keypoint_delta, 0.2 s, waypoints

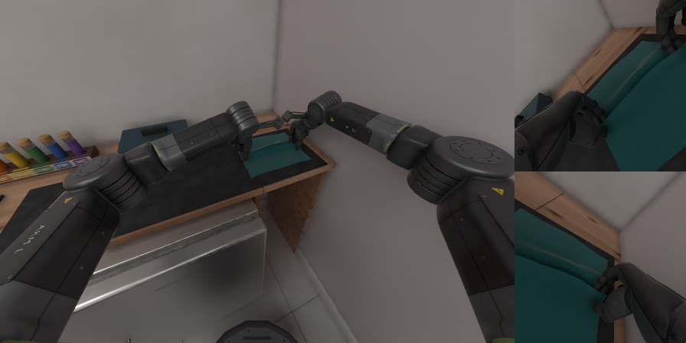R 154 394 579, 0 100 0, -20 0 98, 19, tips 15 30 124, 24 64 125, 6 64 125, -10 40 64, -22 40 57. L -44 394 503, -1 100 0, 21 1 -98, 7, tips 15 -36 124, 23 -57 125, 6 -59 124, -10 -41 64, -22 -39 58. Base. Head 0 36. Camera 414, 0 68 73, 100 0 0

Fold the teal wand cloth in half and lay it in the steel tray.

R500500500501501496499501505t500501500i500499500m500499500r500500501l500500502 L500500500499500505501500496t500498499i500500500m500500500r500500499l500500500 B500500500 E501500
